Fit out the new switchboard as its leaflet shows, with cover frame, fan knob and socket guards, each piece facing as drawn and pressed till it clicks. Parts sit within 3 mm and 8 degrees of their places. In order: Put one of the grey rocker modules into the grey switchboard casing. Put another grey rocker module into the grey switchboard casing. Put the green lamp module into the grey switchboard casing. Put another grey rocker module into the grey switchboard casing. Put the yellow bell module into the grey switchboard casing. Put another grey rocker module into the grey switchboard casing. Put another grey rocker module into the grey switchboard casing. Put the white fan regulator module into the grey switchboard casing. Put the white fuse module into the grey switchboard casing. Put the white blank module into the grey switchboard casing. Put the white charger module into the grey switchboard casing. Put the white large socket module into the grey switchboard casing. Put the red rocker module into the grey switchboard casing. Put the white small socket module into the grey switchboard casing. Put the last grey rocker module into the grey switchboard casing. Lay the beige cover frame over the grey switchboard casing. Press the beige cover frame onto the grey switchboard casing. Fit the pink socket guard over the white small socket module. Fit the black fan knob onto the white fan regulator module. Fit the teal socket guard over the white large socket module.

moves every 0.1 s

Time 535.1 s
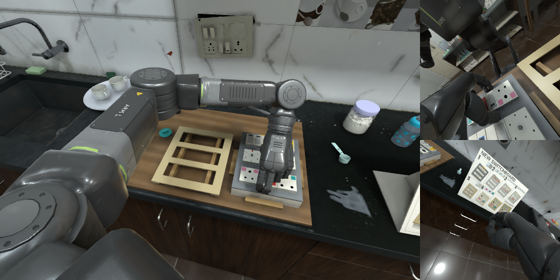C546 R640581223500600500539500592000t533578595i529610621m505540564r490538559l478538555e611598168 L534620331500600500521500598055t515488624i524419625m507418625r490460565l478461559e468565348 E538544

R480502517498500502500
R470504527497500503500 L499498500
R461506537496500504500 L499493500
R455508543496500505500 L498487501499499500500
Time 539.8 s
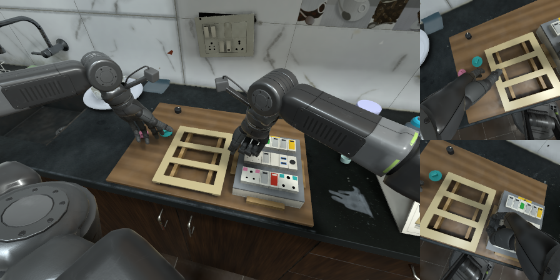C546 R513609335460582459529554579000t533578595i529610621m505540564r490538559l478538555e580558276 L455608348519582446493446416035t567408584i527361602m505356611r483375614l467406603e386549300 E538544

Lt486480486i500493493l488454482
Lt495497499i500501501m500505504r500492492l497486489
Lt497507509i501512511m500547519r501519514l499504503
Lt490514515i502519516m500595499r505575518l504536517
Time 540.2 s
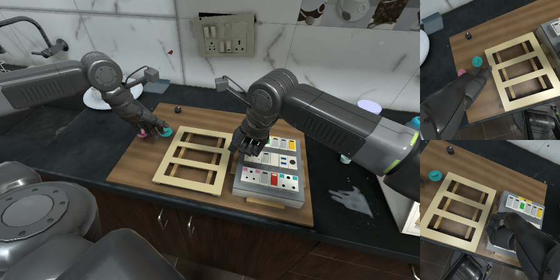C546 R513609335460582459529554579000t533578595i529610621m505540564r490538559l478538555e580558276 L455608348519582446493446416013t556402582i527365606m504382624r483369609l461383591e386549300 E538544

Lt482519515i502523516m501594458r507602481l514574501
Lt479516509i502516510m502556439r506579445l516575466
Lt485508503i501510505r503532446l505545452
Lt494504500i500508504m500501484l506511468
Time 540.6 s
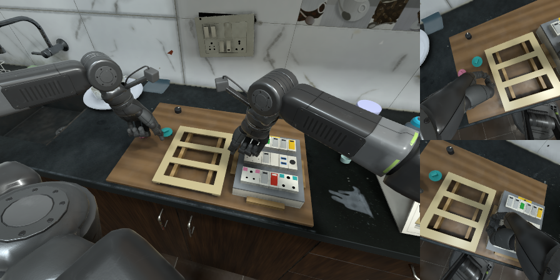C546 R513609335460582459529553579000t533578595i529610621m505540564r490538559l478538555e580558276 L455608348519582446494446416000t534419594i529386619m506460567r490463564l476464561e386549300 E538544

Lt497503502m500500495r500500493
Lt500503501r500499496l502499496
R501502499500501501500 L500501499t500502501
R501506500 L500504499l500500498
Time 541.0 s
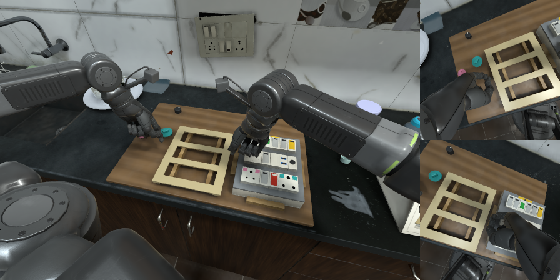C546 R513609335459582459529554579000t533578595i529610621m505540564r490538559l478538555e580559276 L455608348519582446493446416000t533422595i529390622m506460564r490462559l478463555e386549300 E538544

R501512500 L500511499r500500499l500500499
R501516500 L500517499
R501519499 L500520499
R501519499 L501520499
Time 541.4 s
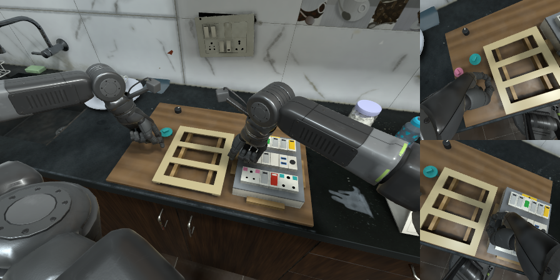C546 R513616335459582459529554579000t533578595i529610621m505540564r490538559l478538555e580562276 L455615348519582446493446416000t533422595i529390622m506460564r490463559l478463555e386549301 E538544

R501514499 L501516499
R500510499 L501510499
R499505500 L503505498
R497502500 L505502498501500499500
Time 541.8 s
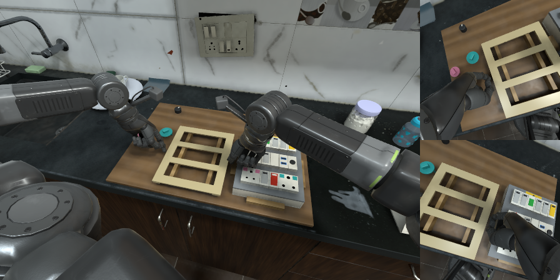C546 R513620336459582460529554579000t533578595i529610621m505540564r490538559l478538555e579565276 L456620347519582446493446416000t533422595i529390622m506460564r490463559l478463555e387549302 E538544

R496501500 L506501498
R495502500 L506502498
R495502500 L508501498
R494501501 L508500498
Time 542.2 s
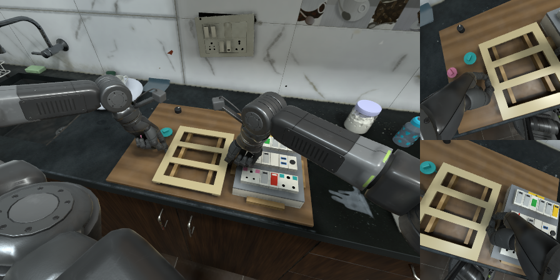C546 R511621336459582460530554579000t533578595i527610621m505540564r490538559l478538555e578566276 L458621347520582446493447416000t533422595i527390622m506460564r490463559l478463555e387549303 E538544

R495499500 L506499498
R497498499i503499500 L504498498
R498495499 L504495498
R498492499 L503492499i504500500
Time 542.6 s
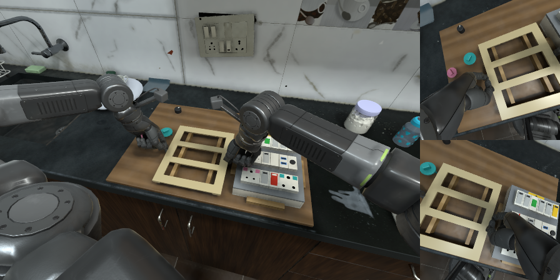C546 R510620336459582460531554579000t533578595i525611621m505540564r490538559l478538555e577565277 L458620347520582447494447416000t533422595i526389621m506460564r490463559l478463555e387549303 E538544

R498485499 L503486499i504501500
R498479498i505498500 L503479499
R498473499e497485502 L503474499i505502500
R499471499i506498501e497482502 L503472499e499503498
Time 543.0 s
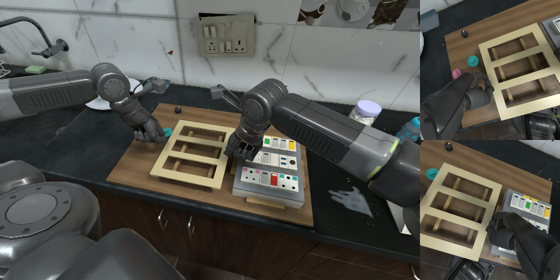C546 R510613336459582460531554578000t533578595i526611620m505540564r490538559l478538555e577562277 L458612348520582447494447416000t533422595i526389621m506460564r490463559l478463555e387549302 E538544

R501474499i506497501 L506475498i506502500
R504481497i506496501 L509481498i506503501
R511488496i506496501 L516488496i507503501
R518494495i506497501 L525493495
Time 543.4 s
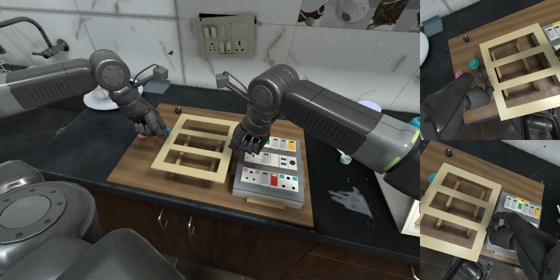C546 R515607336460582460531554578000t533578595i528609621m505540564r490538559l478538555e580558276 L462606347520582447495447416000t533422595i528389621m506460564r490463559l478463555e388551303 E538544

R528497494i506497501 L535497493
R535498493i506497501 L542498492i506503501
R541498492i506498501 L548499490
R543498491i506498501 L550499490i507504501
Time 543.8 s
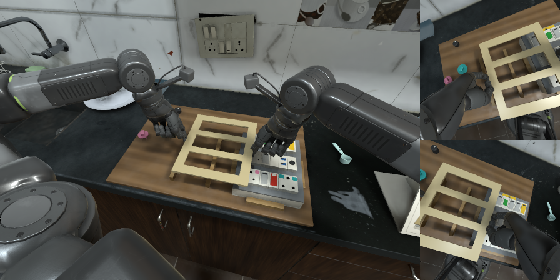C546 R530606334459582460532554578000t533578595i528610621m505540564r490538559l478538555e590558271 L477606345520582447495447416000t533422595i528389621m506460564r490463559l478463555e394554314 E538544

R544499490e527499483 L551498489
R543499490 L551498489
R542498490i507498500 L550498489
R541498490 L549498490
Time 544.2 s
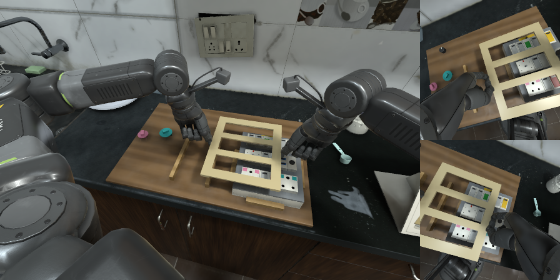C546 R549606331459582460532554578000t533578595i528611621m505540564r490538559l478538555e601558263 L496606342519582447495446416000t533422595i528390621m506460564r490463559l478463555e406559328 E538544

R538498491 L546498490
R534498492i507497501 L541498490e536506522
R525499494 L533499492i507503501
R517501495i506496501 L525501494
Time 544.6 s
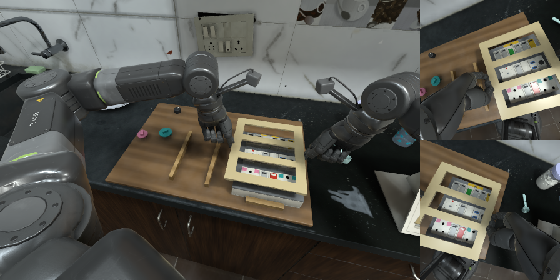C546 R562606328459582460532554578000t533578595i529611621m505540564r490538559l478538555e608559257 L510606340519582447495446416000t533422595i528390621m506460564r490463559l478463555e419562338 E538544

R507506497i506495501 L515507495
R501512498 L508513496
R497514498 L505513497
R496511498e499504500 L504509497
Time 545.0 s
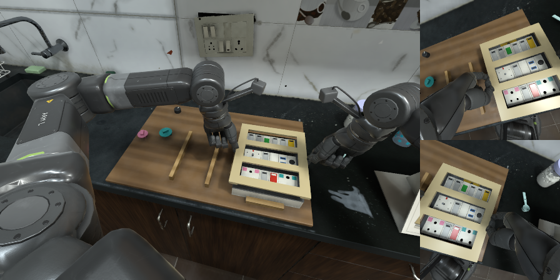C546 R565611328459582460532554578000t533578595i529609622m505540564r490538559l478538555e609562255 L512611340520582447495446416000t533422595i529390622m506460564r490463559l478463555e422564339 E538544

L504504497
R496500499i507498500
hold
hold
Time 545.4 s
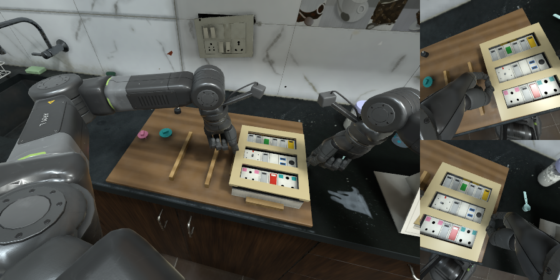C546 R565613328459582460532554578000t533578595i529610621m505540564r490538559l478538555e610562255 L512612340520582447495446416000t533422595i529390622m506460564r490463559l478463555e422565339 E538544

hold
hold
hold
hold
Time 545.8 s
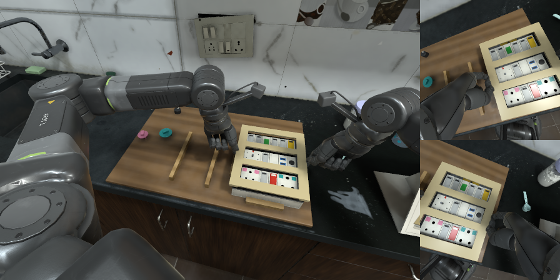C546 R565613328459582460532554578000t533578595i529610621m505540564r490538559l478538555e610562255 L512612340520582447495446416000t533422595i529390622m506460564r490463559l478463555e423565339 E538544

Ri506497501
hold
hold
Li506503500
